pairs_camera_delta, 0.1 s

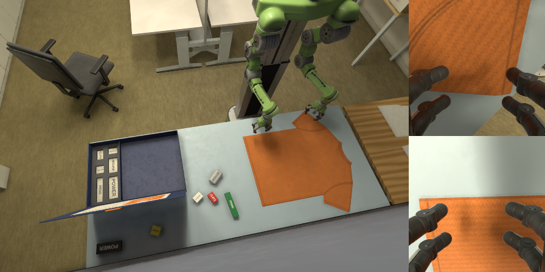R 386 -50 1532, -2 42 91, 98 -16 9, 60, tips 18 -38 147, 18 38 146, -18 38 146, -18 -38 146. L 788 -157 1626, -2 43 90, -72 -64 28, 60, tips 18 38 147, 18 -38 147, -18 -38 147, -18 38 147. Base. Camera 1459, 2 -42 -91

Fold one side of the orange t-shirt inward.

R: position x=-14 y=+3 z=+5 grip=-8 thumb thumb_x=+0 thumb_y=+5 thumb_z=+0 index index_x=+0 index_y=-6 index_z=+0 middle middle_x=+0 middle_y=-6 middle_z=+0 ring ring_x=+0 ring_y=+6 ring_z=+0 | L: position x=+0 y=+3 z=+6 rotation rx=+0.0 ry=+0.2 rz=+0.4 grip=-6 thumb thumb_x=+0 thumb_y=-4 thumb_z=-1 index index_x=+0 index_y=+5 index_z=-1 middle middle_x=+0 middle_y=+5 middle_z=-1 ring ring_x=+0 ring_y=-5 ring_z=-1 | base forward=+0 left=+0 turn_left=+0.0
